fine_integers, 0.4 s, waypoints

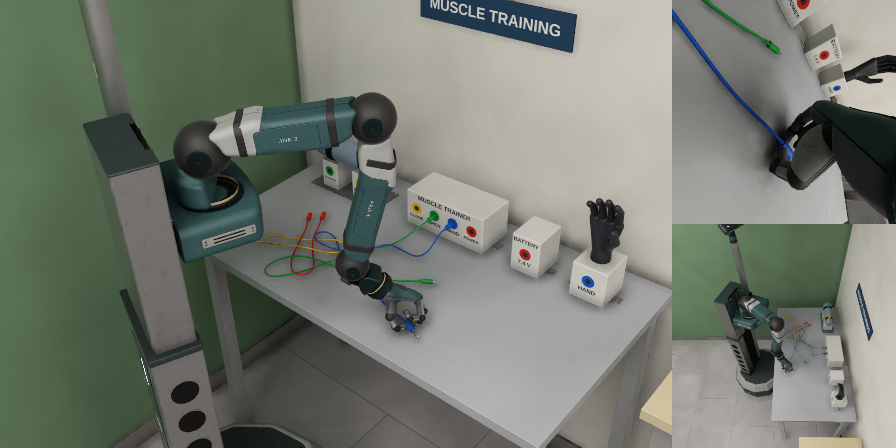R 429 -180 -2, -1 -34 -94, 100 -2 0, 1, tips 18 34 105, 19 58 107, 7 44 68. Base. Camera -254 -1352 1228, 33 76 -56, 90 -44 -6
42859,-18044,-209,20589,20111,-3576,123,1827,3447,10508,1879,5790,10679,657,4351,6839,0,0,0

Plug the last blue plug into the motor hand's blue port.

43202,-17954,4516,19783,20655,-4048,0,1873,3967,10369,1993,5059,10455,658,4355,6361,-1,0,0
